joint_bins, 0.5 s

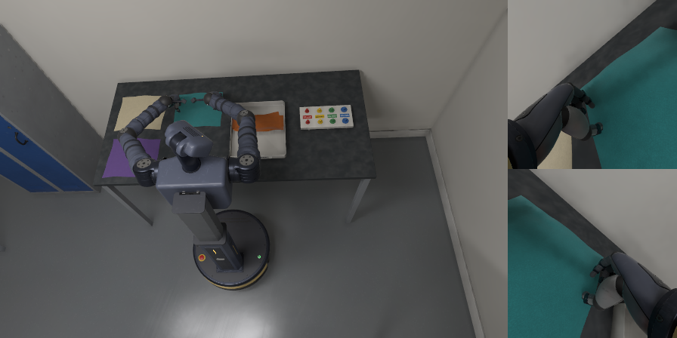R joints 76 -1 -98 47 49 -53 65, 708 27 39, 2 0 -100, 100 1 2, 20, tips 15 22 124, 16 71 125, 6 43 74, -10 40 66, -21 39 59. L joints 69 37 -84 67 51 -46 44, 706 253 37, 2 0 -100, -100 0 -2, 20, tips 15 -22 124, 15 -71 125, 6 -43 74, -10 -40 66, -21 -39 60. Torso joints 750. Base. Camera -626 -380 1734, 46 9 -88, 1 -100 -9

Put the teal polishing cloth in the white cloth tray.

120 122 128 114 125 136 126 54 128 128 128 128 128 128 128 128 128 128 128 128 128 128 128 122 124 128 120 125 136 127 54 128 128 128 128 128 128 128 128 128 128 128 128 128 128 128 128 128 128 128
